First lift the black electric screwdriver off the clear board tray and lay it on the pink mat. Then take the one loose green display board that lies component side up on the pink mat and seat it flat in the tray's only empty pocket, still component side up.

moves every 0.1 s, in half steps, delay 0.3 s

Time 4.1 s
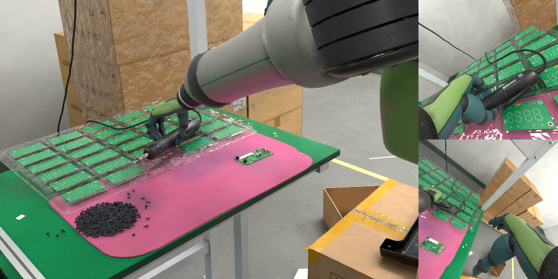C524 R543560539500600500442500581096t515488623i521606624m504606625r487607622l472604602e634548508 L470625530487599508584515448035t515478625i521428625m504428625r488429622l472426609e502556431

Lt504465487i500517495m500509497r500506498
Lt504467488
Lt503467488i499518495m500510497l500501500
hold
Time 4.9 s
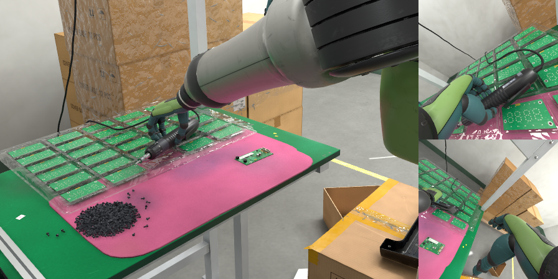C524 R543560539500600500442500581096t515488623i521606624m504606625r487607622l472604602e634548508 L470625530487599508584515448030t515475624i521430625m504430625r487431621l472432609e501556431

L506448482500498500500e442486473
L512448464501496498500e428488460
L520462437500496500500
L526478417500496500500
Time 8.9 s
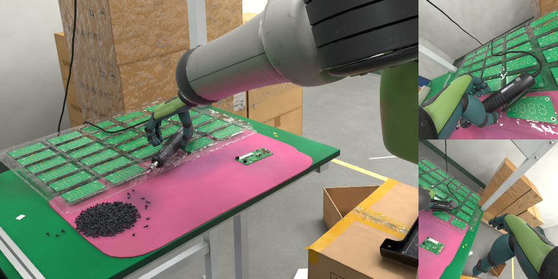C524 R543560539500600500442500581096t515488623i521606624m504606625r487607622l472604602e634548508 L471624522495600501594505467052t515485624i521418626m504418625r488419622l472418609e497554430

Lt500500501m500503500r500503500l500504500
Lt500497500i500505500m500505500r500505500l500506500
Lt500497500i500505500r500505500l500506500
Lt500496500m500505500r500505500l500506500
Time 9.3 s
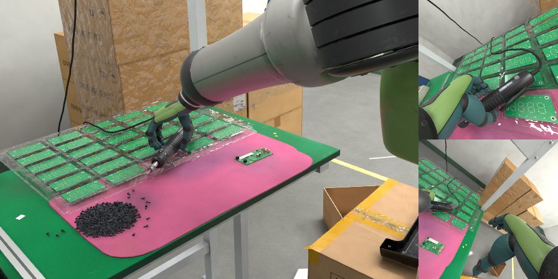C524 R543560539500600500442500581096t515488623i521606624m504606625r487607622l472604602e634548508 L471626522495600502594505467045t515481624i521421625m504421625r488421622l472419609e499555430

L500500500500502500500t500501500i500504500m500505500r500505500l500506500
Lt500502500i500504500m500505500r500505500l500506500
Li500504500m500505500r500505500l500505500
Li500504500m500505500r500505500l500505500
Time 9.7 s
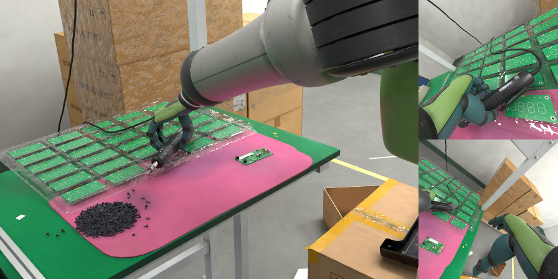C524 R543560539500600500442500581096t515488623i521606624m504606625r487607622l472604602e634548508 L472626522495600502594505467038t515479624i521427625m504426625r488427622l472426609e499555430

Li500504500m500505500r500505500l500505500
Li500504500m500505500r500499500l501505500
Lt500498500i500499500m500501500r500501500l501501500
Lt501484498i500505499m500502499r500502499
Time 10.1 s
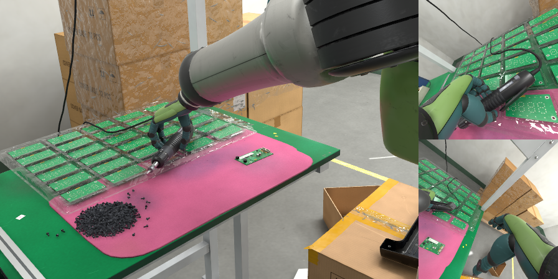C524 R543560539500600500442500581096t515488623i521606624m504606625r487607622l472604602e634549508 L471626522495600502594505466035t515481624i521431625m504432625r488433622l472433609e498555430

Lt502471492i500512496m500506497r500504499
Lt503464488i499518494m500509496r500505499
Lm501510496
Lt503465488i499519494m501512496l500502500
Lr501506498
hold
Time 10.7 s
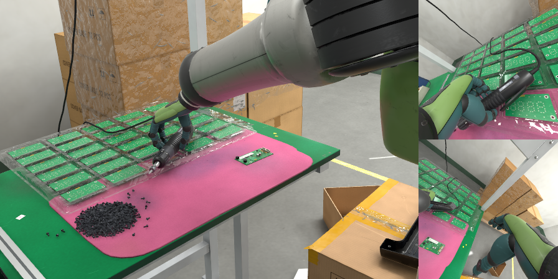C524 R543560539500600500442500581096t515488623i521606624m504606625r487607622l472604602e634549508 L472626522495600502594505466030t515478624i521433625m504433625r487434622l473435609e499555430

hold
L501482498
L501462496500502500500
L506448482502504501500
L515444461500506500500t501465487r500503499
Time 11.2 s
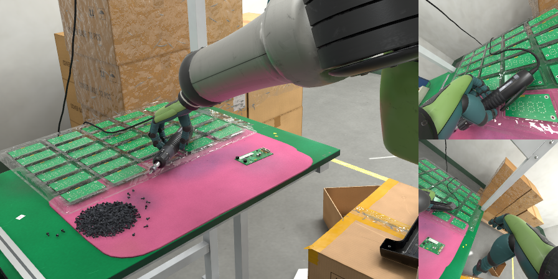C524 R543560539500600500442500581096t515488623i521606624m504606625r487607622l472604602e634548508 L471626522495600502594505466030t515478624i520433625m504434625r488434621l473437609e498555430

L526462437501506498500e421500439
L533482417501506498500e425508430
L536496407498508499500e437514427
L536500407498508499500e448514430
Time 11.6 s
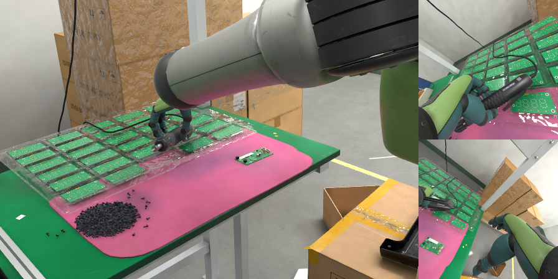C524 R543560539500600500442500581096t515488623i521606624m504606625r487607622l472604602e634549508 L473616518495600502593506463030t517478624i520433625m504434625r488436621l473437609e487554423

L534514415498508499500e462516438
L533532424498506499500t499466488i500520494l500501500e474522448
L520548450498504499500e493524467
L510554477e504524485
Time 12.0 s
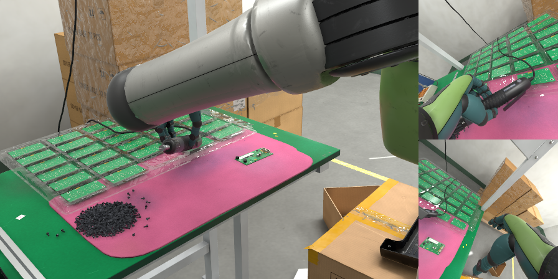C524 R543560539500600500442500581096t515488623i521606624m504606625r487607622l472604602e634549508 L481614499495600503591506458029t517477624i520432625m504434626r487435621l473437609e473556408

L504548491e509520494
L504536498t498466488i500521493m500512495l500501500e509514502
L500524500
L500522500
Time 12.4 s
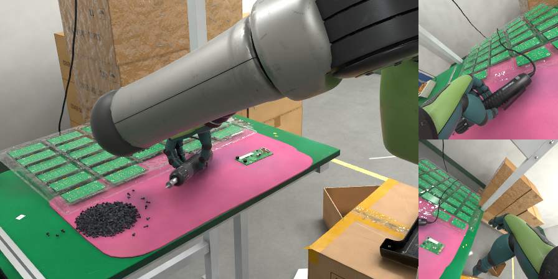C524 R543560539500600500442500581096t515488623i521606624m504606625r487607622l472604602e634549508 L485624488495600503590505456029t517477624i520432625m504433626r487435621l473438609e471561400

hold
Lt503466487i501519494m501510496
hold
hold
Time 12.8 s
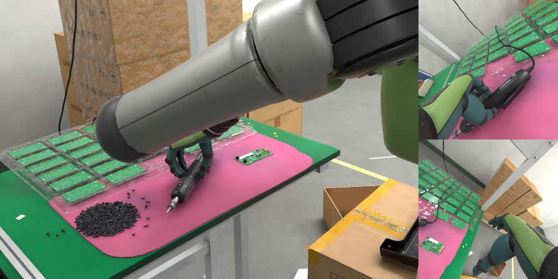C524 R543560538500600500442500581096t515488623i521606624m504606625r487607622l472604602e634548508 L485627488495600503589506456028t516476624i519432625m503434625r488437620l473438609e472563400

hold
hold
hold
hold
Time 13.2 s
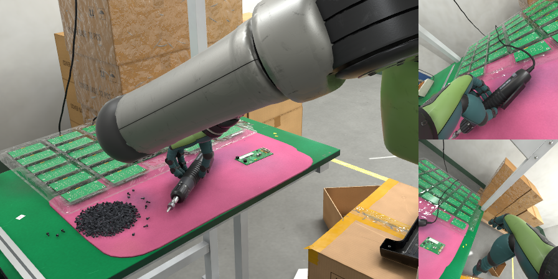C524 R543560538500600500442500581096t515488623i521606624m504606625r487607622l472604602e634548508 L485627488495600503589506456028t517476624i520432625m504434625r488437620l473438609e472563400

hold
hold
hold
hold
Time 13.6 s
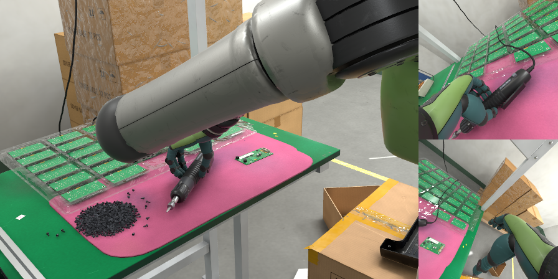C524 R543560538500600500442500581096t515488623i521606624m504606625r487607622l472604602e634548508 L485627488495600503589506456028t517476624i520432625m504434625r488437620l473438609e472563400

hold
hold
hold
hold
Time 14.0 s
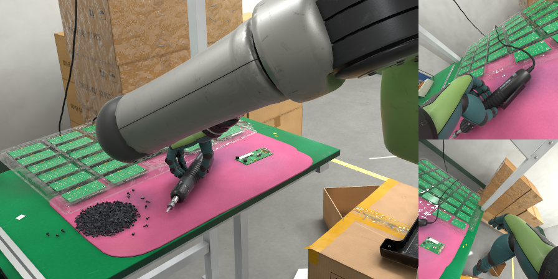C524 R543560538500600500442500581096t515488623i521606624m504606625r487607622l472604602e634549508 L485627488495600503589506456028t517476624i520432625m504434625r488437620l473438609e472563400

hold
hold
hold
hold
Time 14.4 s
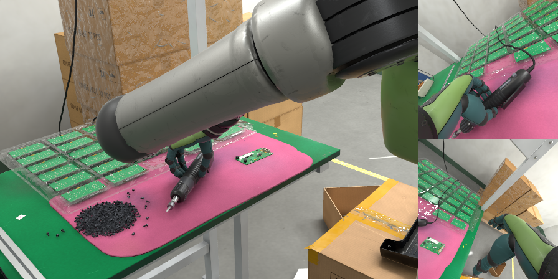C524 R543560538500600500442500581096t515488623i521606624m504606625r487607622l472604602e634549508 L485627488495600503589506456028t517476624i520432625m504434625r488437620l473438609e472563400

hold
hold
hold
hold
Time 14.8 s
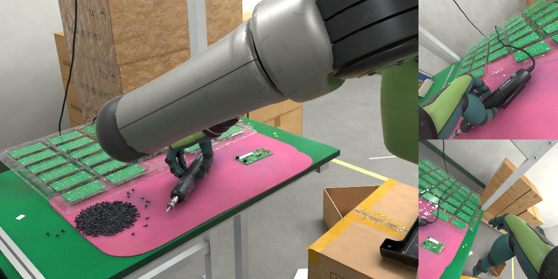C524 R543560538500600500442500581096t515488623i521606624m504606625r487607622l472604602e634548508 L485627488495600503589506456028t517476624i520432625m504434625r488437620l473438609e472563400

hold
hold
hold
hold
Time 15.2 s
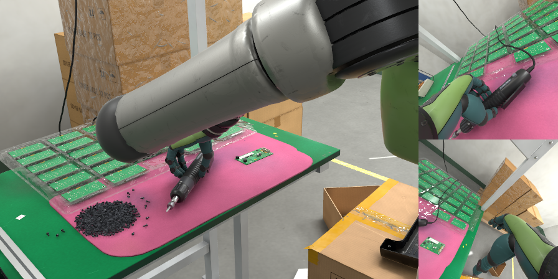C524 R543560538500600500442500581096t515488623i521606624m504606625r487607622l472604602e634548508 L485627488495600503589506455028t517476624i520432625m504434625r488437620l473438609e472563400

hold
hold
Lt501478494i500513497m501507498r500501500
L502516497t500495499i500503499m500502499
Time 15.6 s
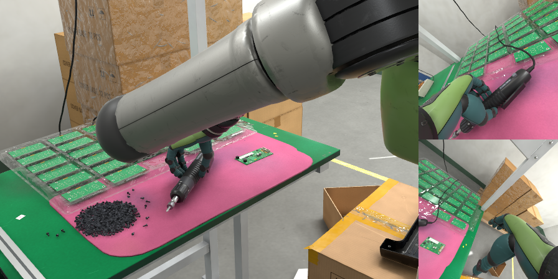C524 R543560538500600500442500581096t515488623i521606624m504606625r487607622l472604602e634548508 L485627488495600504589506455028t517476624i520432625m504434625r488437620l473438609e472563400

L502514497t500501500i500499500m500499500r500499500l500499500
L502510497t500501500i500499500m500499500r500498500l500498500
L502508497t500501500i500498500m500498500r500497500l500497500
L502502497t500502500i500498500m500498500r500497500l500497500
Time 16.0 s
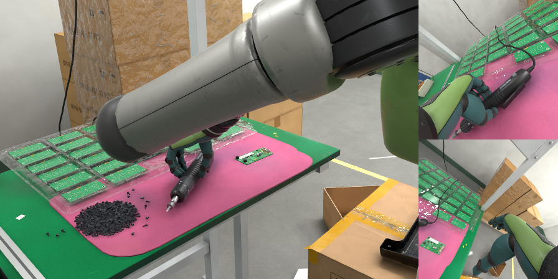C524 R543560538500600500442500581096t515488623i521606624m504606625r487607622l472604602e634548508 L485627488495600503589506455029t517476624i520431626m504433625r488437621l473438609e472563400

L502500497t499506500i500494500m500493500r500492500l500491500
L501494498t498504500i500496500r500493501l500489500
L500482500t498506500i500492500m500491500r500489501l500487500
L499468502t499501500i500498500m500497500r500495501
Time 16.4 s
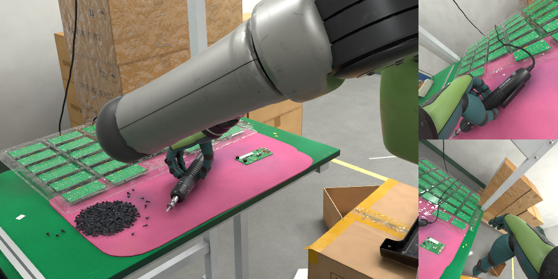C524 R543560539500600500442500581096t515488623i521606624m504606625r487607622l472604602e634549508 L486628488495600503589505455035t517479624i520428626m504430625r488434621l473436609e472563400

L500454503t499506500i500494500m500494500r500492500l500493500
L505446504t499502500i500498500m500499500r500497500e490474507
L514448511t499507500i500493500m500493500r500492500l499492500
L524454518t500502500i500498500m500498500r500498500l499496500
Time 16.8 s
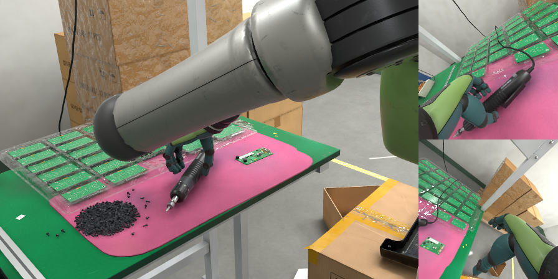C524 R543560539500600500442500581096t515488623i521606624m504606625r487607622l472604602e634549508 L486624487496600503589505455048t516485624i520421626m504422625r487423622l473422609e471562400

L525464519t500506500i500493500m500493500r500493500l500493500
L522474517t500510500i500490500m500490500r500490500l501494499
L513488510t500512500i500489500m500488500r500487500l501492498
Ll500493497
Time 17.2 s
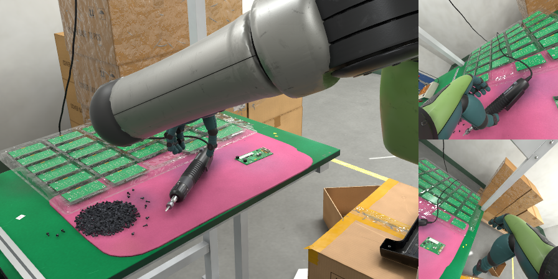C524 R543560539500600500442500581096t515488623i521606624m504606625r487607622l472604602e634549508 L489613490496600503589505455059t515490624i521416626m504417625r487416622l472414609e470557403

Lr500496500
hold
Ll499497499
Lt500501500i500498499m500504499r500501500
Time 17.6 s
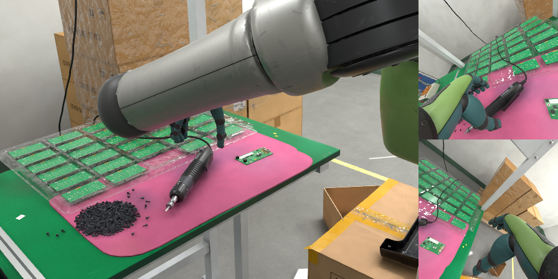C524 R543560539500600500442500581096t515488623i521606624m504606625r487607622l472604602e634548508 L492610492496600502589505455081t515501624i521405626m504405625r487404622l473406607e472556406

Lt500504500i498495499m500523493r500517498l499501501
Lt500507500i496492499m501545473r501543484l503532502
Lt500508499i495492499m502544457r502553460l507555484
Lt500506499m504527462r502536453l506550458
Lm503509477r501514462l503525453
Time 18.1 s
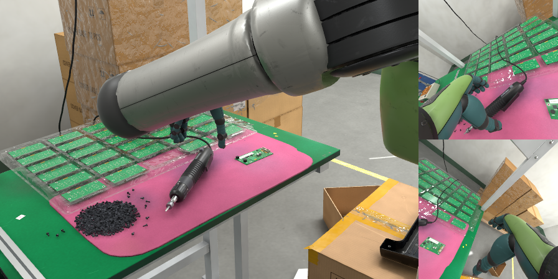C524 R543560539500600500442500581096t515488623i521606624m504606625r487607622l472604602e634548508 L492610492496600502589505455082t515504624i520402625m504412624r487408622l472404607e472556406

Lm500502491r501502482l500504471
Lm500500495l500499491
Lt500497501i500501500r501500497l501499496
L508500506500504500500t500490501i499506501m500500498
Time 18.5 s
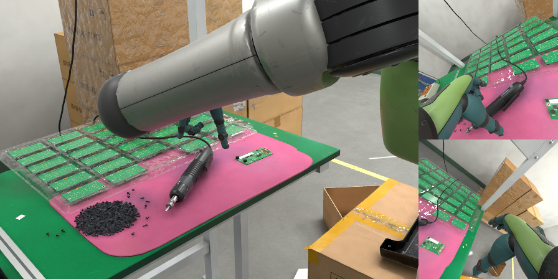C524 R543560539500600500442500581096t515488623i521606624m504606625r487607622l472604602e634549508 L492610492496600502589505455071t515512623i515396624m506456580r489459574l479463571e472556406

L519502515500508500500t500485501i499511501r500500499
L531506526498514499500t500487499i500509499
L540508533498520499500t500490495i500505499e516494525
L550508540500526497500t500490488i500507491
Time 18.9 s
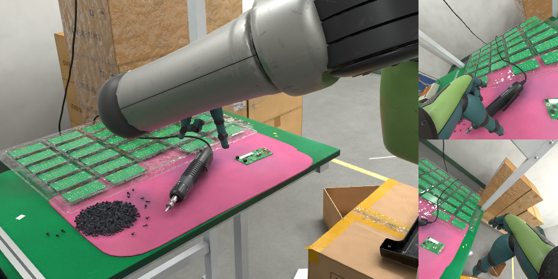C524 R543560539500600500442500581096t515488623i521606624m504606625r487607622l472604602e634549508 L492610493496600503589505454065t515509624i515401626m506456575r490460566l479461560e472556406

L558508547500530497500t500491486i500510485
L561512549497532498500t501490497i501509497m500500499r500500499l500500499
L562516550497532498500t500502501i500498499m499500500r499500500l500500499
L558526547500528497500t500500497i500500496r499500500l500500501e536502532
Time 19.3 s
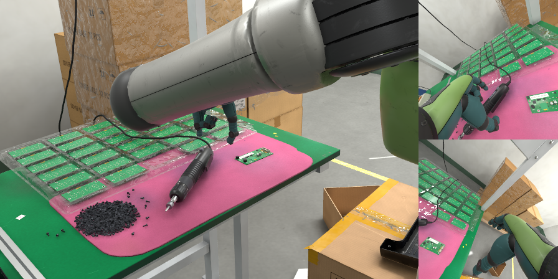C524 R543560539500600500442500581096t515488623i521606624m504606625r487607622l472604602e634548508 L501611500497600502581504442043t515492620i515412624m506456574r490460566l479461560e476556411

L550542540500524497500t500493493i501509495m500500499r500500499l500500499
L535554530500516497500t500501497i500500497m501500500r501500500l500500501
L521560516t500500501i500501500l501500500
L508550506t500494500i501507497m500500498r500499498l500500499
